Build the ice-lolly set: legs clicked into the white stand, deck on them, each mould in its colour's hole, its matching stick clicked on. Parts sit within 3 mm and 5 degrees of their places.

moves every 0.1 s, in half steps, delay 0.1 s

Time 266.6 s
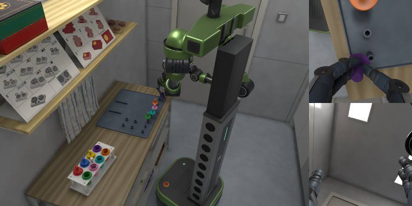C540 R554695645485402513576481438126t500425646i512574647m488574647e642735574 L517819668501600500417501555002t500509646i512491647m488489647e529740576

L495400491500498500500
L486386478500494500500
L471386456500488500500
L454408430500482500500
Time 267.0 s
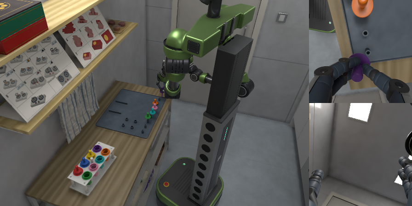C540 R554695645485402513576481438126t500425646i512574647m488574647e642735574 L516803667501600500416500554002t500509646i512491647m488489647e528743570

L438434408498474500500
L428462395498470500500
L423480388498468500500
L421492386498468500500
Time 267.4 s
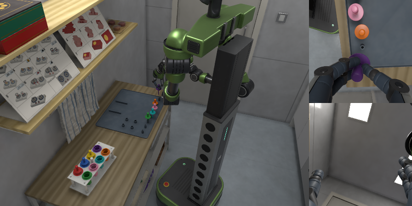C540 R554695645485402513576481438126t500425646i512574647m488574647e642735574 L507792654501600501410501543002t500509646i512491647m488489647e526747561

L423496386498468500500
L423498388500468502500
L423498388500468502500
L423498388500468502500
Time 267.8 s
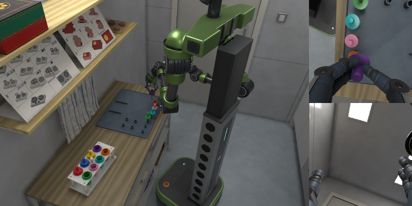C540 R554695645485402513576481438126t500425646i512574647m488574647e642735574 L494791635501600501403501525002t500509646i512491647m488489647e524752547

L423498388498468500500
L423498388498468500500
L423498388498468500500
L423498388498468500500
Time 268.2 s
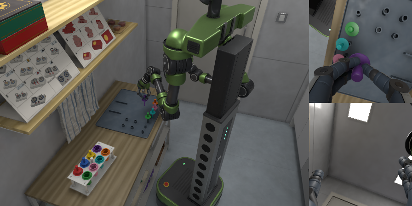C540 R554695645485402513576481438126t500425646i512574647m488574647e642735574 L480791616501600501400501506002t500509646i512491647m488489647e524754535

L423498388498466500500
L423496388498466502500
L423496388500468502500
L423496388500468502500
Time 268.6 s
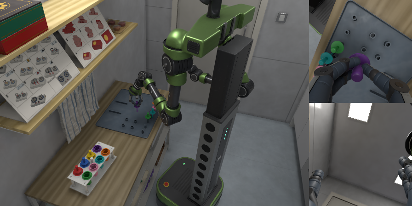C540 R554695645485402513576481438126t500425646i512574647m488574647e642735574 L467790597502600501401502487002t500509646i512491647m488489647e526755527

L422498390500468500500
L422498390498468500500
L422498390498468500500
L423498388498468502500
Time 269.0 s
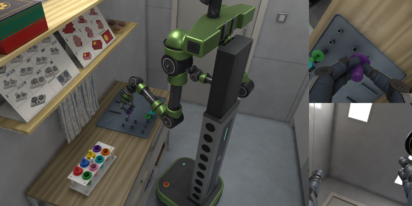C540 R554695645485402513576481438126t500425646i512574647m488574647e642735574 L453790579502600501405502468002t500509646i512491647m488489647e527755524

L423496388498468502500
L423496388498468502500
L422496390498468502500
L422498390498468502500
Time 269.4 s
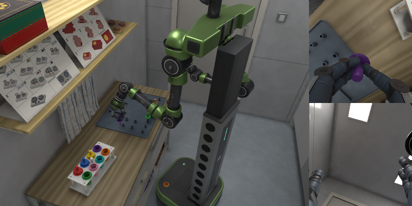C540 R554695645485402513576481438126t500425646i512574647m488574647e642735574 L438789557502600501414502449002t500509646i512491647m488489647e525755525

L422498390498468500500
L422498390498468500500
L420496390498468500500
L420496390498468502500
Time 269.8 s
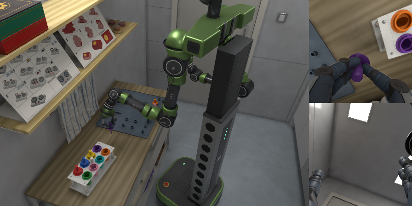C540 R554695645485402513576481438126t500425646i512574647m488574647e642735574 L427789541502600501424502435002t500509646i512491647m488489647e519755527

L422496390498468502500
L431496401498470502500
L443496419498476500500
L462496445498484500500
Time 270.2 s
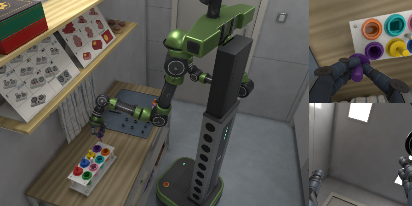C540 R553695645485402513576481438126t500425646i512574647m488574647e642735574 L412789520502600501439502421002t500509646i512491647m488489647e504752526

L481496470
hold
hold
L502498500500500502500
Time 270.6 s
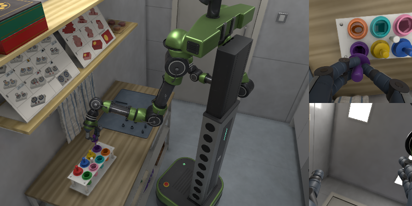C540 R553695645485402513576481438126t500425646i512574647m488574647e642735574 L408789515502600501443502418002t500509646i512491647m488489647e501751525

hold
hold
L504518500500500500500
L506538501500500498500
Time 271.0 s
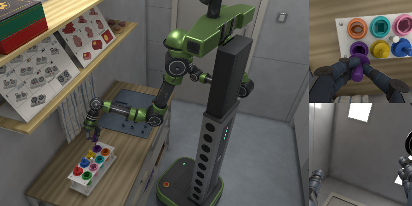C540 R553695645485402513576481438126t500425646i512574647m488574647e642735574 L408789515501600501443501418002t500509646i512491647m488489647e502751525

L506560501
L504566500
L504568500
L504562500
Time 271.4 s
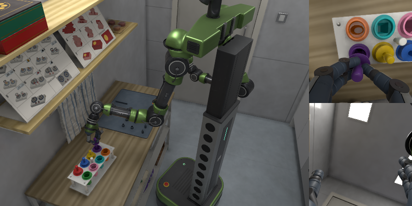C540 R553695645485402513576481438126t500425646i512574647m488574647e642735574 L409797515503600501443502418002t500509646i512491647m488489647e503752525

L504552500
L504540500
L504532500
L506528501
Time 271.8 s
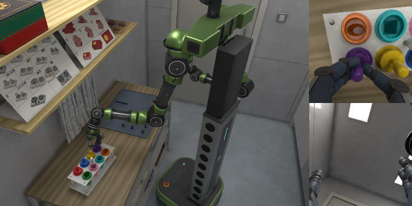C540 R553695645485402513576481438126t500425646i512574647m488574647e642735574 L409807515502600501443502418002t500509645i512491647m488489646e504752525

L510534501
L510542501
L510544501
hold
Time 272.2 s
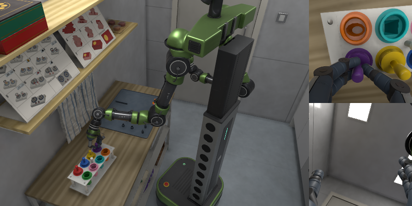C540 R555695645486402513576481438126t500425646i512574647m488574647e642735574 L409807515500600500443500418002t500509645i512491646m488490646e504752525

hold
hold
L504520500
L500500500t500498500m500501500
L500496500t500499500i500501500m500500501
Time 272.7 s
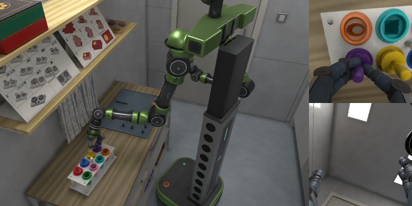C540 R555695645486402513576481438126t500425646i512574647m488574647e642735574 L409807515500600500443500418002t500510645i512492646m488490646e504752525

L500496500t500501500i500499500m500499500
Lt500503500i500498500m500498500
Lt500504500i500496500m500496500
Lt500505500i500495500m500495500
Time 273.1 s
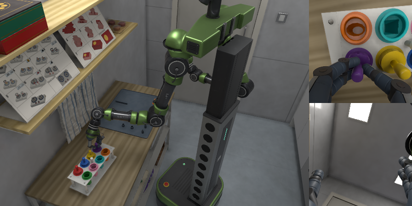C540 R553695645485402513576481438126t500425646i512574647m488574647e642735574 L409807515502600501443502418004t500511645i512490646m488488646e504752525

Lt500507500i500491500m500492500
Lt500506500m500495500
Li500495500
Lt500503500
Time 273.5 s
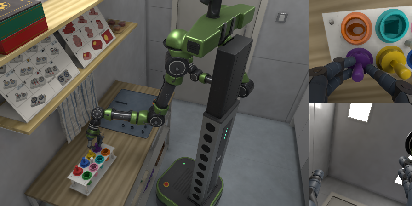C540 R553695645485402513576481438126t500425646i512574647m488574647e642735574 L409807515502600501443502418019t500518645i512482646m488482646e504752525

L502498500t500502501
hold
L502496502
L502494502
L502488500
L502470500
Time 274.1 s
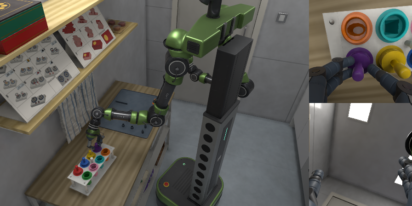C540 R553695645485402513576481438126t500425646i512574647m488574647e642735574 L409807515502600501443502418022t500521646i512481646m488482646e504752525

L504448500t500503500i500497500m500497500
L509424507500502500500
L518414516500506500500t500502500m500497500
L536430538500514500500
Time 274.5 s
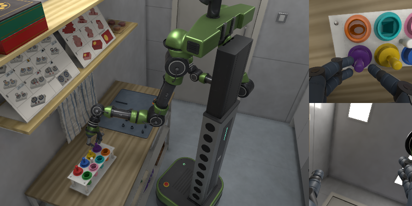C540 R553695645485402513576481438126t500425646i512574647m488574647e642735574 L409799515502600501443502418026t500522646i512479646m488480646e504752525

L556456559500522500500
L573486579500530500500
L584506590502534500500
L589516597502536500500
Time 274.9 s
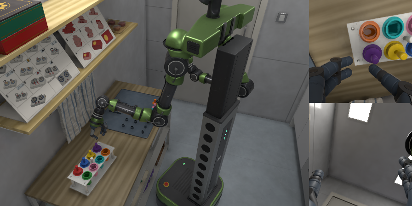C540 R553695645485402513576481438126t500425646i512574647m488574647e642735574 L419790526502600500433501426028t500523646i512478647m488478646e514754526

L589520597502538500500
L589520597502538500500
L589522597502538500500
L589522597502536500500
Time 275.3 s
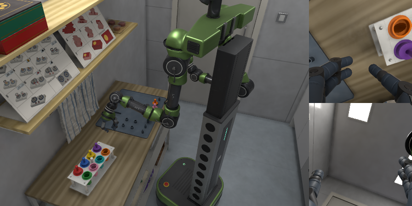C540 R554695645485402513576481438126t500425646i512574647m488574647e642735574 L432793541501600500420501441028t500523646i512478647m488478646e525755525

L589522597502536500500
L589520597502536500500
L589520597502538500500
L589520597502538500500
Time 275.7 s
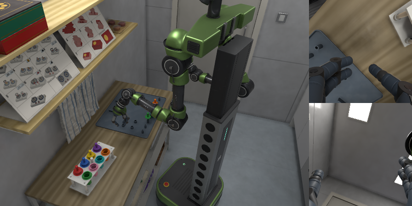C540 R554695645485402513576481438126t500425646i512574647m488574647e642735574 L447797557501600500409501459028t500523646i512478647m488478646e535755519

L587522597502536500500
L587522597502536500500
L587522599502536500500
L589522599500538500500
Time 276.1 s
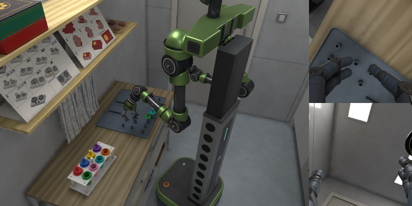C540 R554695645485402513576481438126t500425646i512574647m488574647e642735574 L462800574500600500402500480028t500523646i512478647m488478646e537754514

L589522599500538500500
L587522597500536498500
L584520594502534498500
L571516581502530498500
